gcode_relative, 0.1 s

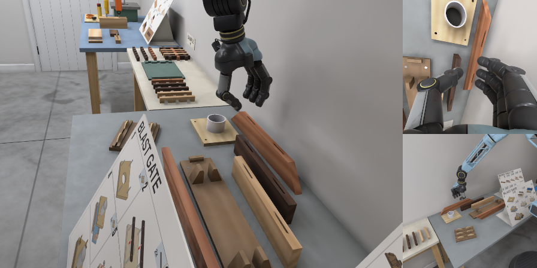R 676 554 971, 33 10 -94, 87 36 34, 27, tips 0 -26 175, 30 24 178, 0 24 178, -30 24 178. Camera 454 -214 1305, 12 86 -50, 99 -10 8

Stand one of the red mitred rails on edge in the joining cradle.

G91 G1 X5.1 Y7.8 Z-5.3 A0.3 B0.1 C-1.5 S27.9
